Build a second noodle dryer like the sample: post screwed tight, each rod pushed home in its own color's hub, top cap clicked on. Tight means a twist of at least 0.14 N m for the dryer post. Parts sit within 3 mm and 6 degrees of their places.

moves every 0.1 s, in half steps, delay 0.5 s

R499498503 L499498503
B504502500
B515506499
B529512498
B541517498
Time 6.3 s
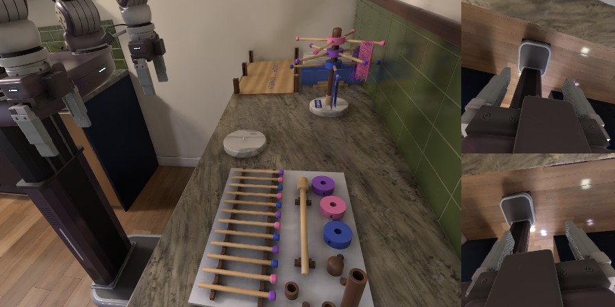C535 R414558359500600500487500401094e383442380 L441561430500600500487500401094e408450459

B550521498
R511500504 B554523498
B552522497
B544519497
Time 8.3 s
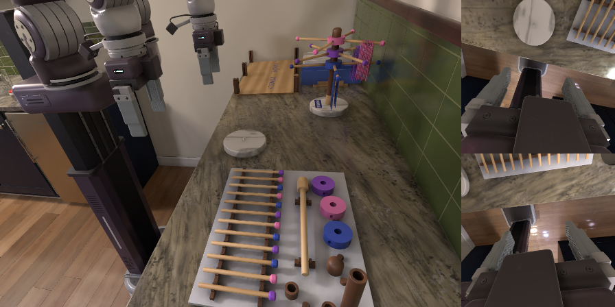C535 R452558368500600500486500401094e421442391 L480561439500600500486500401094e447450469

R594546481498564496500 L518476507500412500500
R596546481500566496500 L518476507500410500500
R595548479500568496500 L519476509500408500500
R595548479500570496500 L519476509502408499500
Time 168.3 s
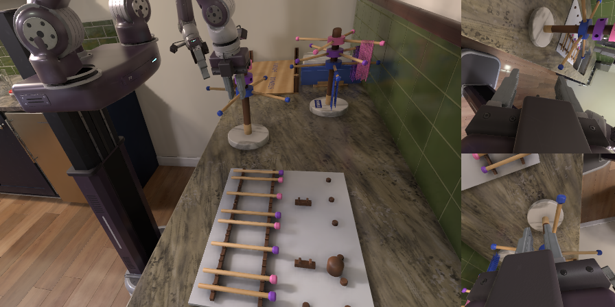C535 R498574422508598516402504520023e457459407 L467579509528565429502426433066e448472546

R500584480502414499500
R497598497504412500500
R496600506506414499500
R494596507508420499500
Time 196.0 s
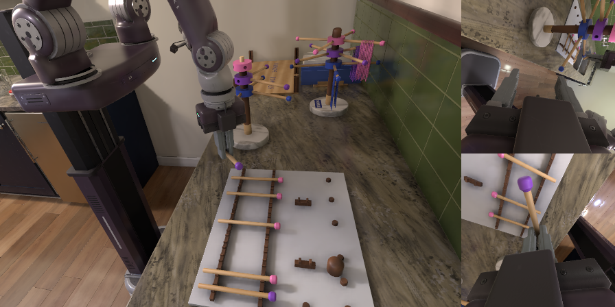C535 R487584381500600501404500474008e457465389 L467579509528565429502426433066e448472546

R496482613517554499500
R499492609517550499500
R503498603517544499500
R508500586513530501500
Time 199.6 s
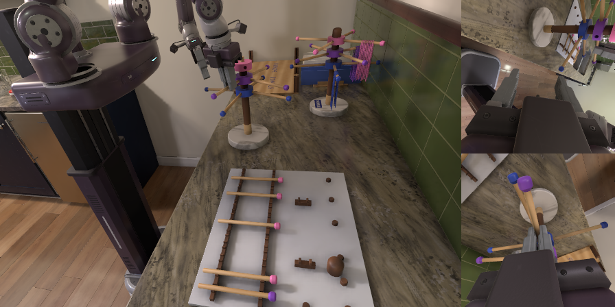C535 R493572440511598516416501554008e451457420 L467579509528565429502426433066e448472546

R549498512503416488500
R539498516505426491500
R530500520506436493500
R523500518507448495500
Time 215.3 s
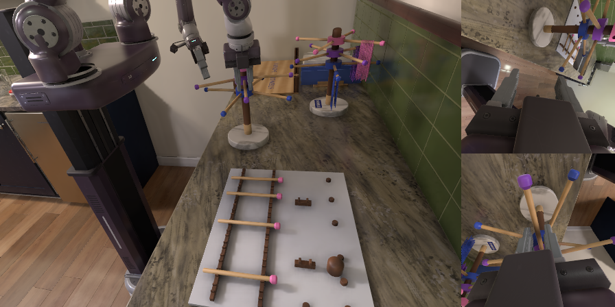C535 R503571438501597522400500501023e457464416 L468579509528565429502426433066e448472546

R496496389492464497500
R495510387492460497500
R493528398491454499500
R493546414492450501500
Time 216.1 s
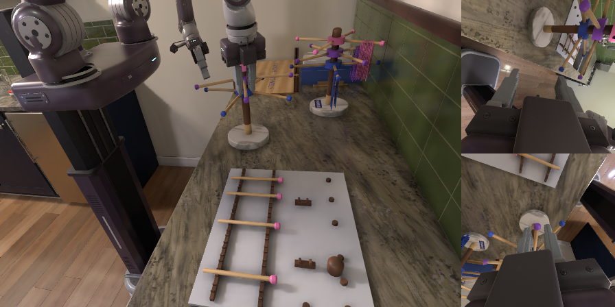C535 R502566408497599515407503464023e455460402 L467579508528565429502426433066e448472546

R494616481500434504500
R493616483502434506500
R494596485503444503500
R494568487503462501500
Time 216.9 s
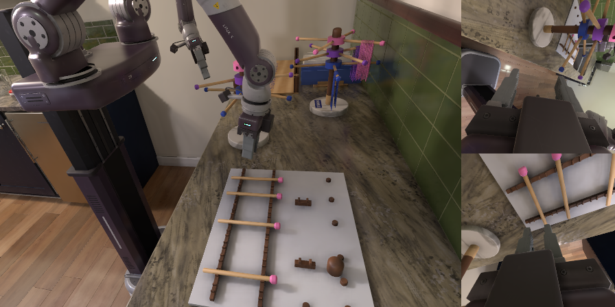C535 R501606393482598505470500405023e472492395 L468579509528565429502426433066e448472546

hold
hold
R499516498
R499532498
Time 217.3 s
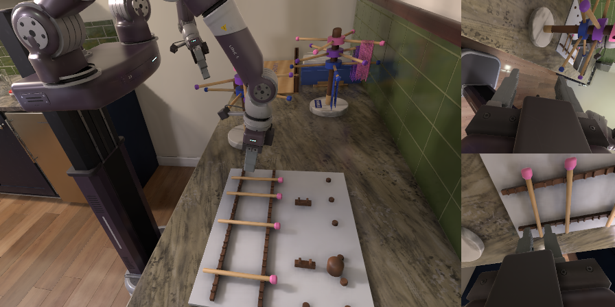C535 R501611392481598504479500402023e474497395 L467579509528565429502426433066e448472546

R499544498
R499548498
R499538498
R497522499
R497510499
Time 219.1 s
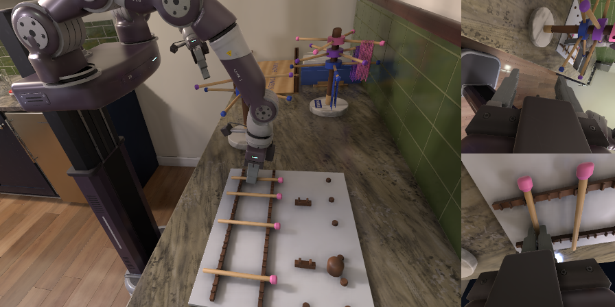C535 R501623392481598504479500402008e476508395 L467579509528565429502426433066e448472546

R470390502491576495500
R468386501493586494500
R468386501495588493500
R468388503498586494500
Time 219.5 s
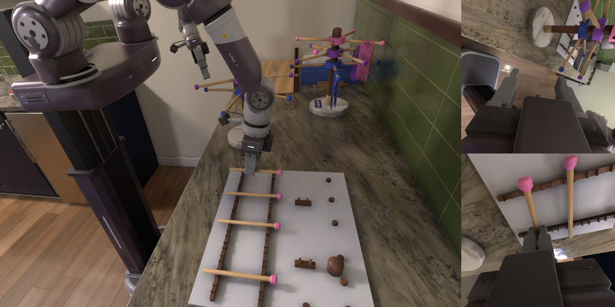C535 R500610392485599504465498406008e472495395 L468579509528565429502426433066e448472546

R470390506498584496500
R473402518500582496500
R475418533503578497500
R479436553507572495500
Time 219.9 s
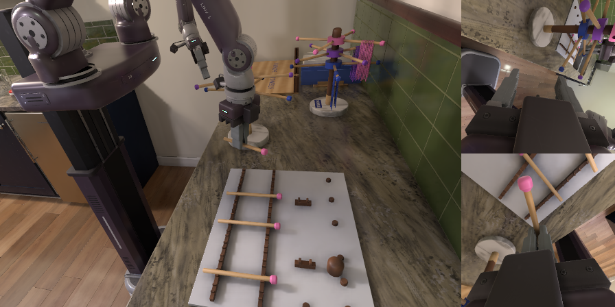C535 R494587393494600505419498442008e461471396 L467579509528565429502426433066e448472546

R482454569507564497500
R488474588510556498500
R491490602512552497500
R496500606514546498500
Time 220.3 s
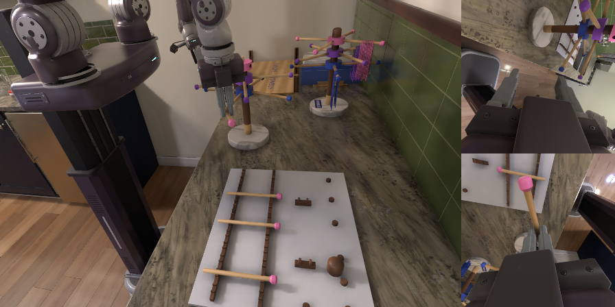C535 R488566397502600507400502498008e445454399 L467579508528565429502426433066e448472546

R498504603514540498500
R505502587511528500500
R509500566509518501500
R512500538
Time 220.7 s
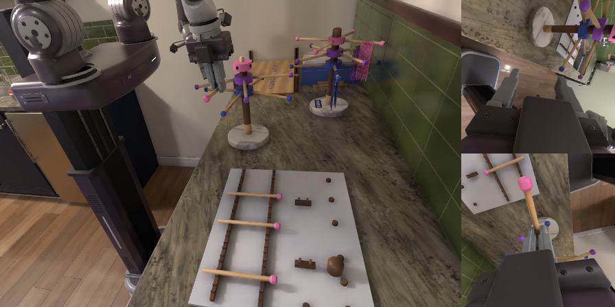C535 R486560415508599510409504541008e438449407 L467579509528565429502426433066e448472546

R511500519
R506498508502502499500
hold
hold
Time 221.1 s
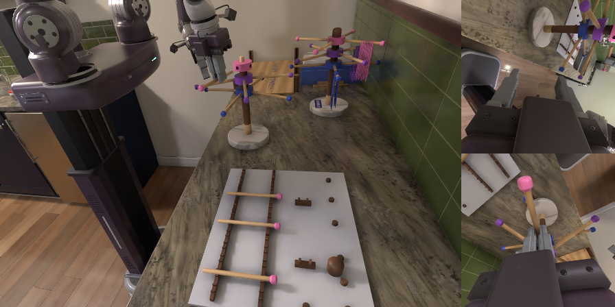C535 R487561433511598514420501560008e439450414 L467579509528565429502426433066e448472546

hold
hold
R500498500
R503498501
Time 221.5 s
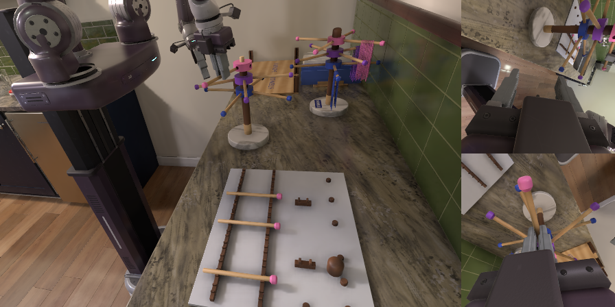C535 R489561436512598515421500561008e440451416 L467579509528565429502426433066e448472546

R504498505
R503498507
R503498507
R505498507
R505498507
R505498507
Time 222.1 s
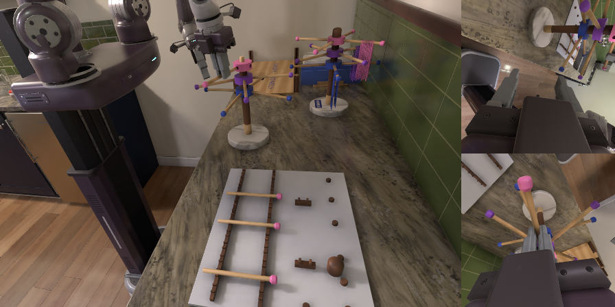C535 R489561437512598515421500561008e440451416 L467579509528565429502426433066e448472546

R505498507
R506498508
hold
hold
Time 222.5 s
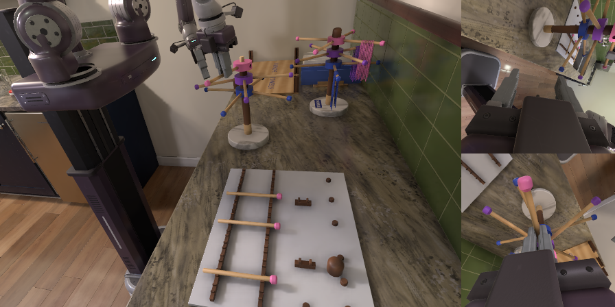C535 R491561439512598515421500561008e441452417 L467579509528565429502426433066e448472546

R497500499
hold
hold
R498498496500498500500
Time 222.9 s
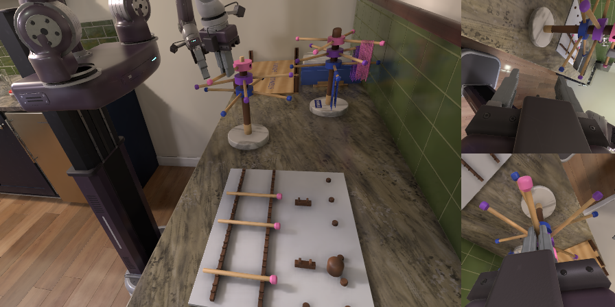C535 R492561441512598515421500561008e442452418 L467579509528565429502426433066e448472546

R504498494499486498500
R514498487498470494500
R529498481496444491500
R543498479495422489500
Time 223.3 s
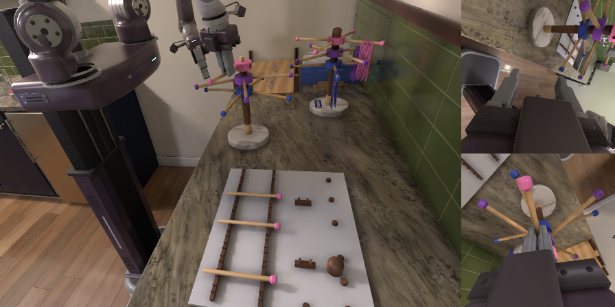C535 R492561441512598515421500561008e442452418 L467579509528565429502426433066e448472546

R553498486498410486500
R556498493499406483500
R555498502501408482500
R550498511504414485500
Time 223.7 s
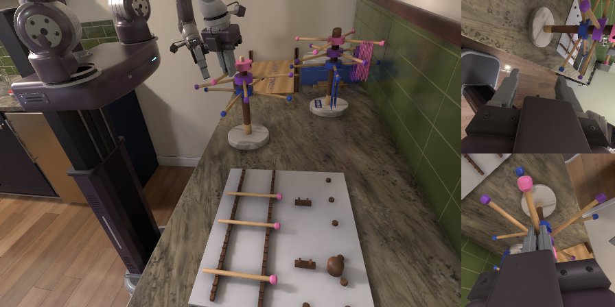C535 R495561439511598516412503547008e444453417 L467579509528565429502426433066e448472546

R540498518508424488500
R532498519509434490500
R523498518508448492500
R515500515507460497500
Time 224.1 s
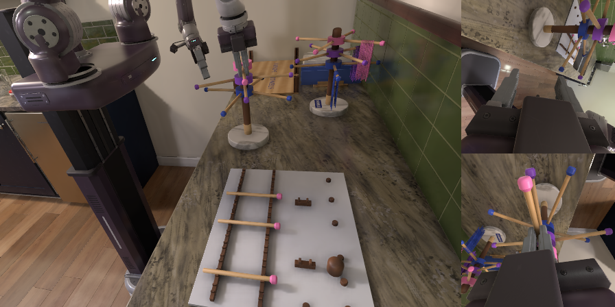C535 R506561437509597521402512483008e452459415 L468579509528565429502426433066e448472546

R507500512506472499500
R503500507504484500500
hold
R497498499502498499500
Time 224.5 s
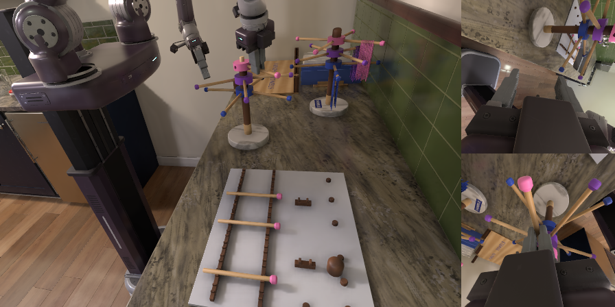C535 R515561441503596529426521436008e459466415 L468579509528565429502426433066e448472546

hold
hold
R496498500
R492498501
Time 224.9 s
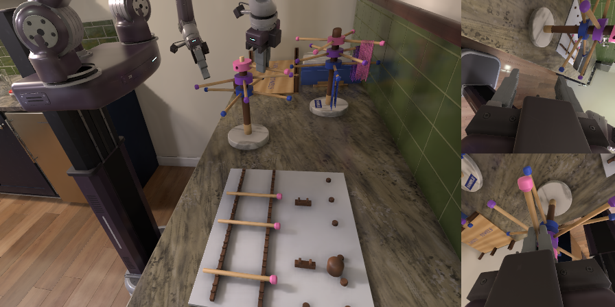C535 R517561444497595532439524425008e462469415 L468579509528565429502426433066e448472546

hold
R496498500500500500515
hold
hold
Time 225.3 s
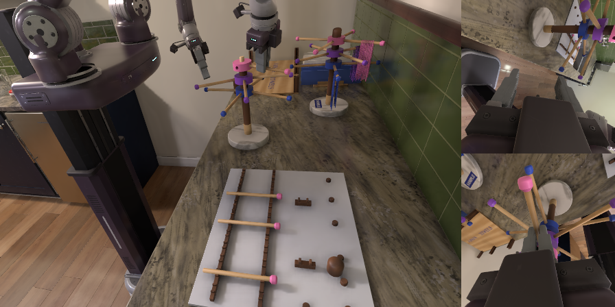C535 R517561444498595533439524425008e462469415 L467579509528565429502426433066e448472546

hold
R497496497
R497486497
R496472495
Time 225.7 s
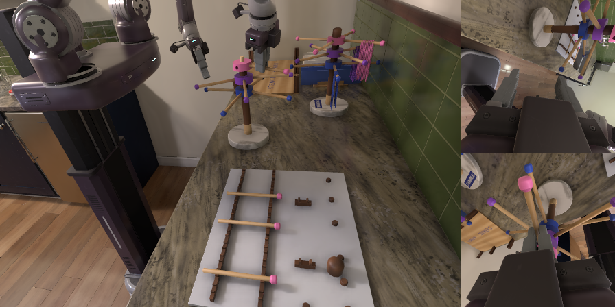C535 R517561444498595532439524425023e461468416 L467579509528565429502426433066e448472546

R493462479498498501500
R487458460496498500500
R479470431493496499500
R473484407490494498500
R470498395490492498500
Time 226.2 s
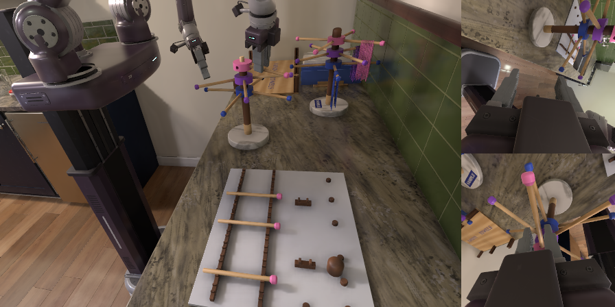C535 R516559444498595532439524425023e460467415 L468579509528565429502426433066e448472546

R470510393489492500500
R471524397487492501500
R475538406487490499500
R475554417489486500500
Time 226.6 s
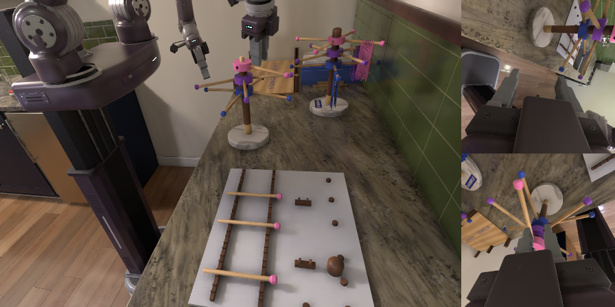C535 R513552431498596528441522422023e456461409 L467579509528565429502426433066e448472546

R477568425490484502500
R480584433488482503500
R480594439488482503500
R480600443491482504500
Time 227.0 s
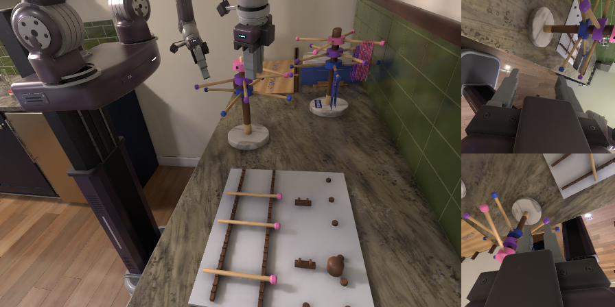C535 R508557410497598521446516417023e454460401 L467579509528565429502426433066e448472546

R481600445492480506500
R481602445492480506500
R481600445493482505500
R482596447494482507500
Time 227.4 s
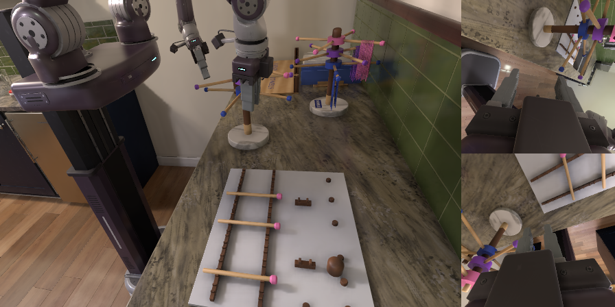C535 R504574396493599514457509410023e460468396 L468579509528565429502426433066e448472546

R482588453496484506500
R488566466497488503500
R491542478496492502500
R495520489498496501500
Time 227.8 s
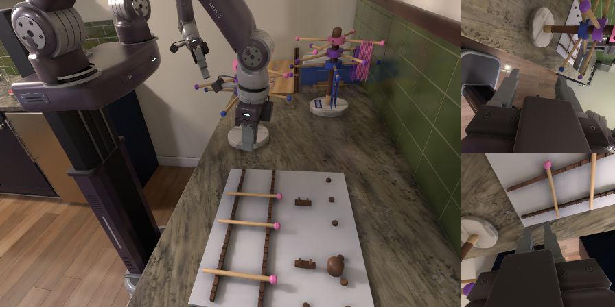C535 R500596384486599508470503405023e467484390 L468579509528565429502426433066e448472546

hold
hold
R497498499
R497502499
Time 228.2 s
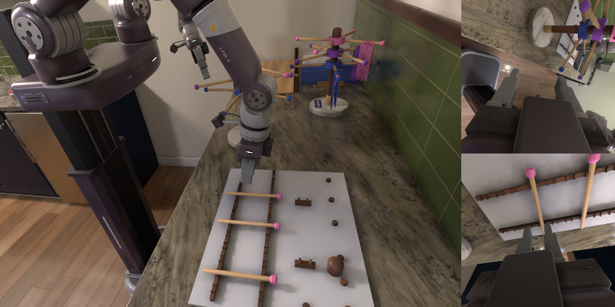C535 R498610377481598505478500402023e471496385 L468579508528565429502426433066e448472546

R497516499
R497530499
R497542499
R499548498
R497538499
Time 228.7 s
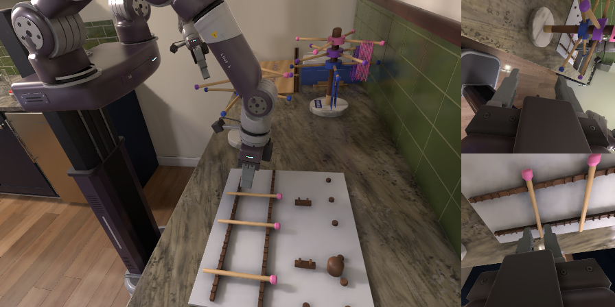C535 R498611377481598504479500402023e471498385 L467579509528565429502426433066e448472546

R497522499
R497508499
R497502499
hold
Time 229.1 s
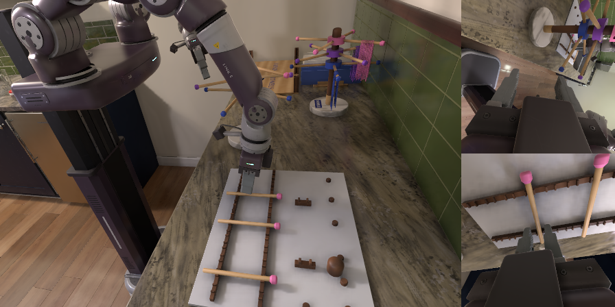C535 R498618377481598504479500402023e472505385 L467579509528565429502426433066e448472546

R498498501499498498477
hold
R497500499500500500500
hold
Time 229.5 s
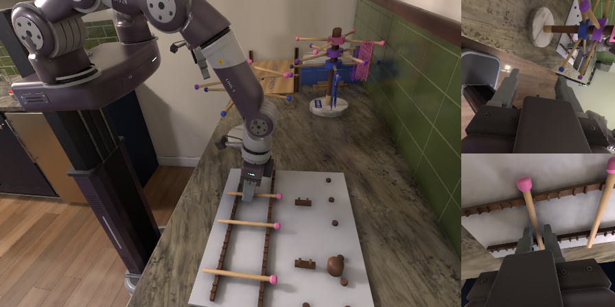C535 R498623376481598504479500402023e473508384 L467579508528565429502426433066e448472546

hold
hold
hold
hold
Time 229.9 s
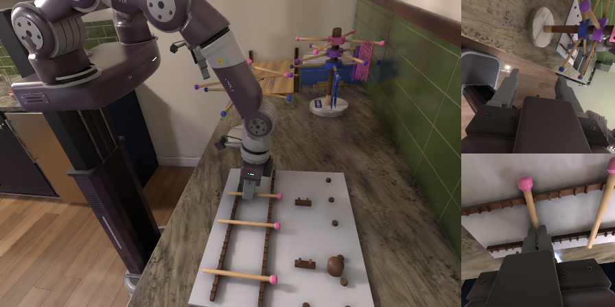C535 R498623377482598504480500402008e473508385 L467579509528565429502426433066e448472546

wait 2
R497482499
R498462501500506500500
R494434507497520497500
R487414514494538496500
R480398524491558495500
R476392530491574495500
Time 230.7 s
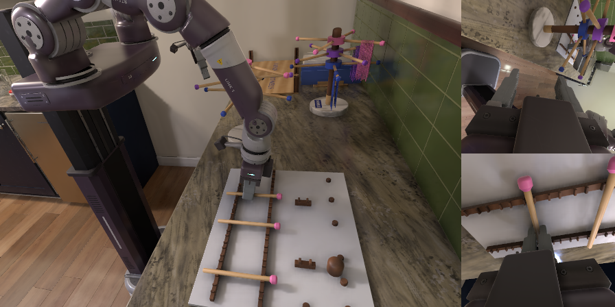C535 R497622376482598504479500402008e472507385 L468579509528565429502426433066e448472546

R473388533493582494500
R474388535495582493500
R474388535497582493500
R474392535499580494500
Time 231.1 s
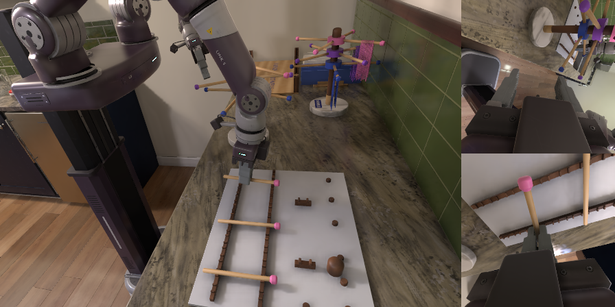C535 R496605379486599504455497411008e468489387 L467579508528565429502426433066e448472546

R477404543502578495500
R479416553505576496500
R483434568507570495500
R487452582508564494500
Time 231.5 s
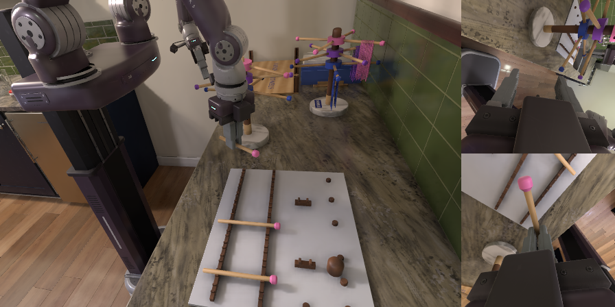C535 R490581387496600504412498453008e455467393 L467579509528565429502426433066e448472546

R493472596511560495500
R497486606514556496500
R499498609514550498500
R502502606515542500500
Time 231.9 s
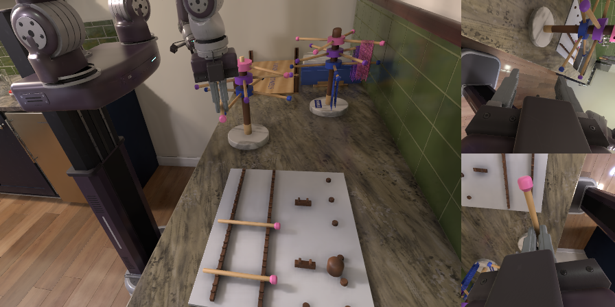C535 R486564398503600506400503506008e441453400 L467579509528565429502426433066e448472546

R507502588513530501500
R512502564511520500500
R513500540
R511498519
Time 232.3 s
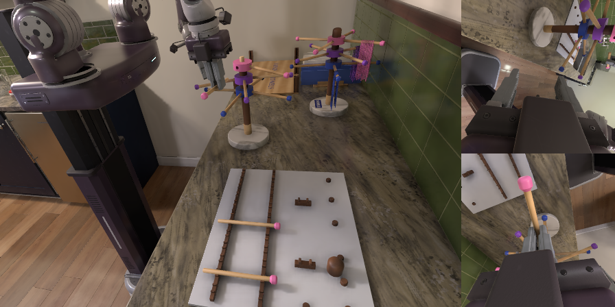C535 R486561420510599510411504545008e437450409 L467579509528565429502426433066e448472546

R503498507
hold
hold
hold
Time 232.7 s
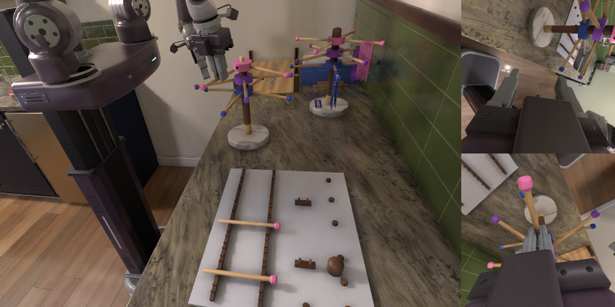C535 R488561434511598515419501559008e439451415 L467579509528565429502426433066e448472546

R500498500
R500496500
R501496502
R502498506
R503498507
